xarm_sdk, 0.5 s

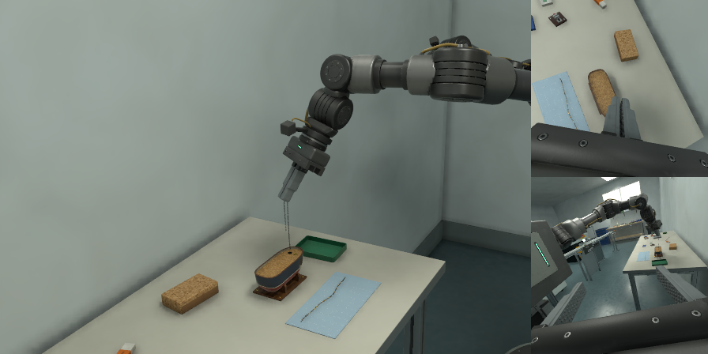R 487 -96 1144, -25 97 -7, 97 25 0, 110. L 608 668 1046, 34 43 -84, 79 -61 0, 3. Camera 0 1773 1571, 48 -80 -36, -87 -49 -5
right.set_servo_cartesian([487.1, -96.1, 1143.6, 179.6, -86.0, 104.9])
right.set_gripper_position(850)
left.set_servo_cartesian([607.6, 668.2, 1045.9, 179.8, -33.0, 52.3])
left.set_gripper_position(20)

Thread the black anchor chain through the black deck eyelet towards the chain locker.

right.set_servo_cartesian([487.1, -96.1, 1143.6, 179.5, -86.0, 105.0])
left.set_servo_cartesian([607.4, 668.5, 1045.6, 179.7, -33.0, 52.3])
left.set_gripper_position(48)
